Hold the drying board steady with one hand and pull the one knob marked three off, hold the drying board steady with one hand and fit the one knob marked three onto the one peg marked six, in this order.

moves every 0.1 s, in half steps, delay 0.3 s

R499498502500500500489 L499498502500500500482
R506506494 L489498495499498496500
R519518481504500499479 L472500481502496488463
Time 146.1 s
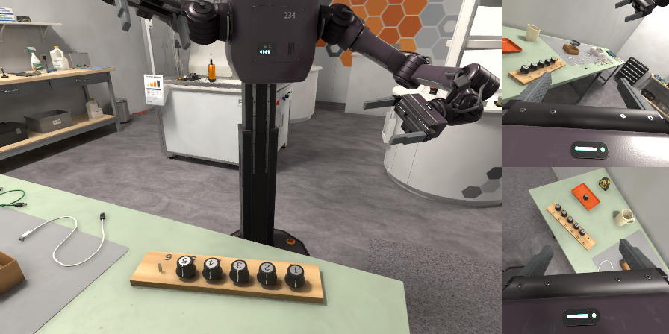C525 R454501398526573437427472437110e392464501 L570543402402507480479458588110e634526493

R527530467509502499500e495500421 L460502469502496480500
R530536457509502499500e501498415 L454502460503494476500
R531536455507502498482e518468434 L450500459503494476461
R535538454509502499500e539428449 L446502458502492473500
R542542452509502499490e554420439 L442502457501492469471
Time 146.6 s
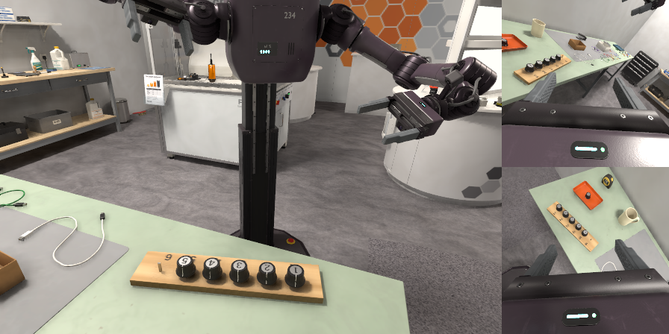C525 R459505392526576440427475437090e391463491 L564543396404518477472460587087e632526490

R548546448509502497500e557438424 L440502452502492467500
R547550443511502497489 L436504444504490466477
R546554441511502497500 L432506443504490466500
R546554441511502497489 L433506446502490465478
R545554443511502497500 L435506446502490465500
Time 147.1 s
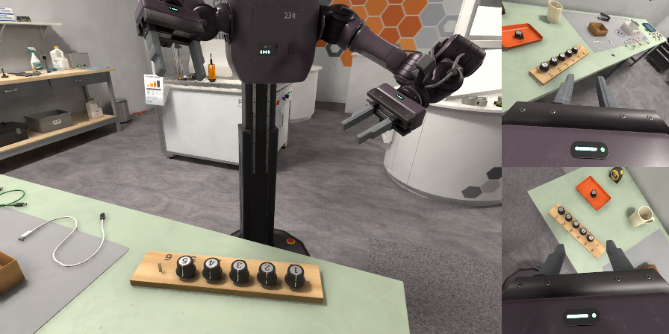C525 R470517377526581447425482436061e402449473 L548544383415544472456468584030e626524476

R546554445511502497500e555520410 L434506448502490465500
R546554445511502497500e547542410 L436508449502490465500
R544556445511502497500e553544418 L437512447502490465500
R541556448509500497500 L440512450504492466500
R539550456509500499500 L447512456503492470500
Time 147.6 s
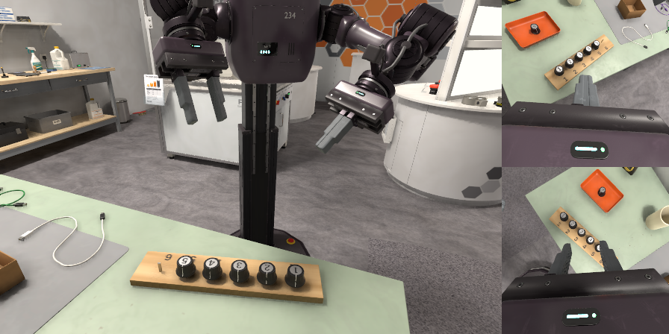C525 R483533360527586457423492437046e418446449 L529547367436570467440482578000e610514455

R532538466506502500500 L458508466501492475500
R526528477504502499500 L469506478502494482500
R517516486503500499500 L485504489499496489500
R508504496
L503498505500500500500
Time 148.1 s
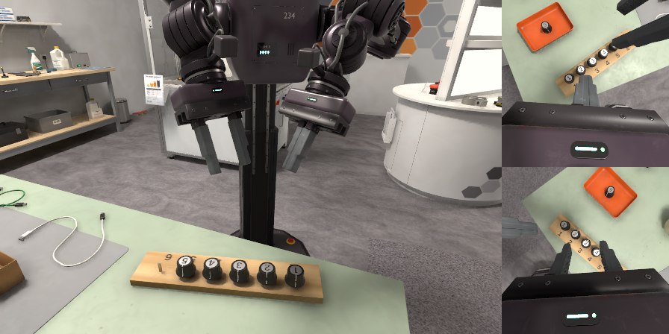C525 R492548347527589465422499438046e432455432 L514551353461585466432498573000e582499441

hold
hold
L501500504
hold
R501498504
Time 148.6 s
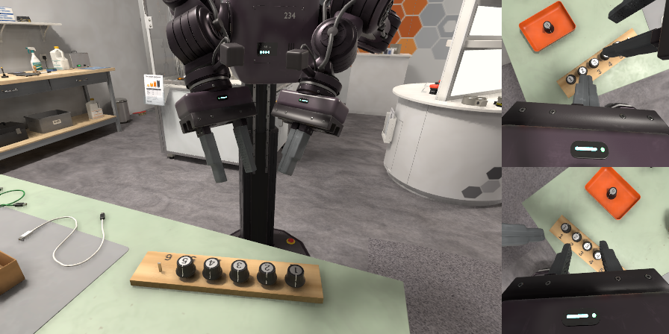C525 R494549346528590466422500437046e435456430 L513551352464587466431500572000e575496440

R502496507
hold
hold
hold
hold
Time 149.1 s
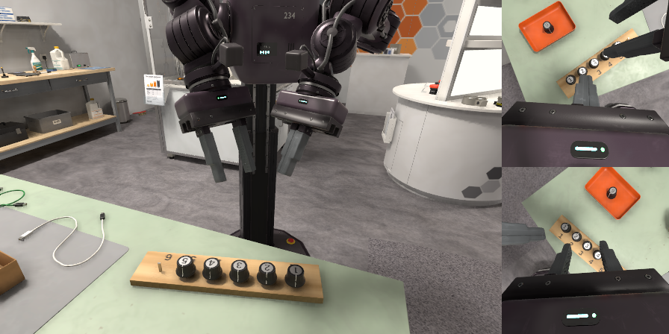C525 R493549346528590466422500437046e435456430 L513551352464587466431500572000e575496440

R501504503e504518493 L501506504e487506500
R501516503e504530493 L503518505e488518498
R501530503e506540494 L503530505e490530499
R501540503e506546494 L503540505e490538499
R501550503e507550492 L503548505e492544500
R501548503e507548492 L503548505e492544500
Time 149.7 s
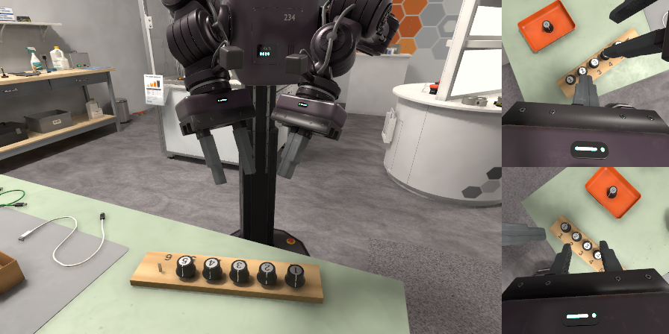C525 R493551346528590466422500437046e435459430 L513554352464587466431500572000e574498440

R501542504e508544494 L503540505e490538499
R501536504e508544496 L502538507e490538499
R503536505e506546495 L502538507e490540499
R503538503e506546494 L501538504e490538499
R501540503e508546494 L501540504e490536499
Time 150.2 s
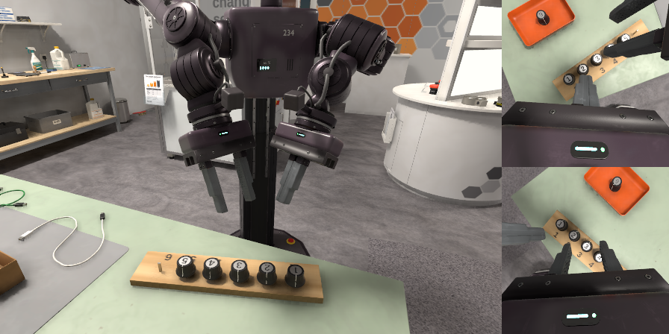C525 R493564346528590466422500437046e435471429 L513566352464587466431500572000e575510441

R499538502e506546495 L503540505e490538499
R501536503e506544495 L503536505e490538499
R501536503e506544494 L503536505e490538499
R501536504e508542496 L503536505e490536499
R501536504e508544496 L501538504e490538499
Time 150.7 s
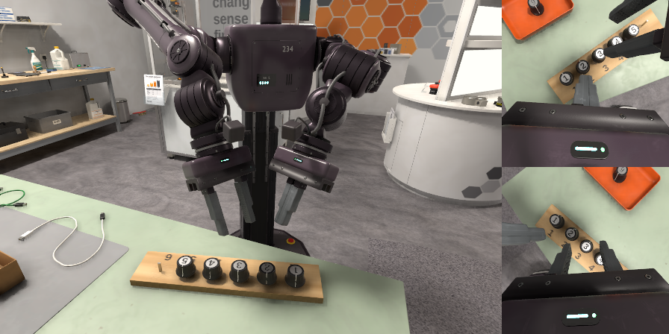C525 R493575346528590466422500437046e435482429 L513578352464587466431500572000e575521441

R501538503e506546495 L501538504e490538499
R501532503e506544495 L503530505e490534499
R501520503e505534497 L503520505e492526500
hold
hold
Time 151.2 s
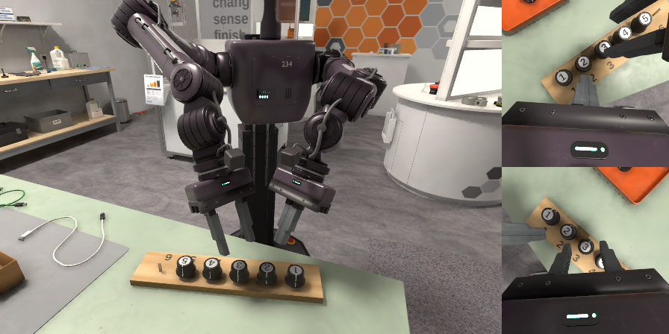C525 R493586346528590466422500437046e435493429 L513588352464587466431500572000e574532441

R501500504
hold
hold
R503512503 L504516501
R503526505 L506532500498500499500
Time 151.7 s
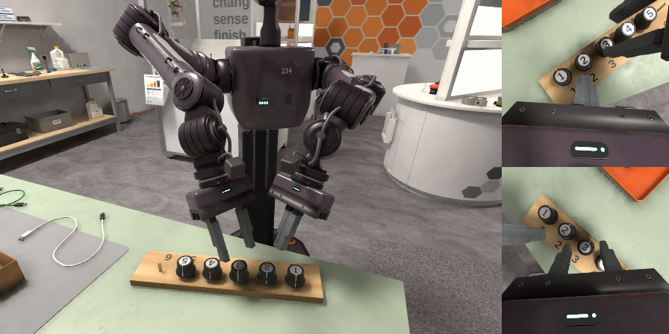C525 R494589346528590465422500437046e434497430 L513591352464587466431500572000e575535440

R501530504499502502500 L505540497
R501528503 L502538494
R503526503500500500500 L501532496
R501522503 L502524501
R501518504 L503520505
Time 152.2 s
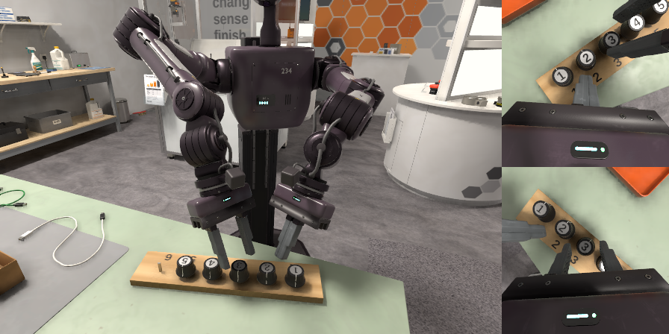C525 R493594346527590465422500438046e435499429 L513597351464587465431500572000e574538441

R501514504 L501520509
R502508501e502518492 L505528512
R501506498 L506540514
L505542516
hold
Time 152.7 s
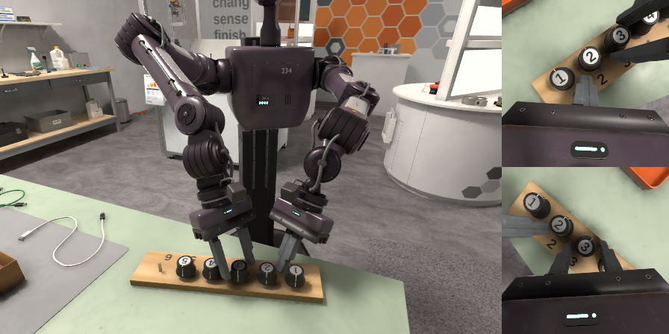C525 R494600347527590465422500438046e436502427 L513603350464586464431501572000e572540441

hold
R502500501500500500460
R502500501500500500460
R501498498500500500460
R501498498
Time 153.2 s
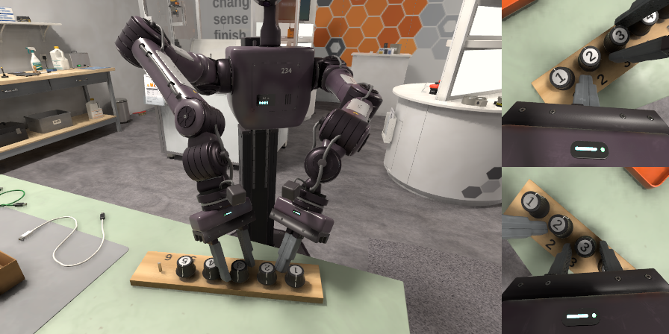C525 R494601346527590465422500438046e436503426 L513603350463585462431502572000e574542441

hold
hold
R502500501500500500463
hold
R503504499
hold
